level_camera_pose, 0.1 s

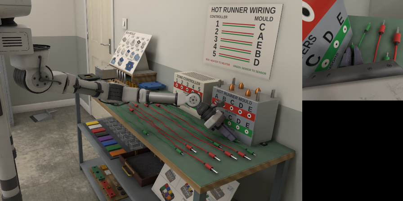R 355 487 985, 71 58 -40, -49 1 -87, 11. Base. Camera 505, 1 32 95, 100 -3 0
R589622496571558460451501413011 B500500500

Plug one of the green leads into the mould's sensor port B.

R589622496571559461451501413026
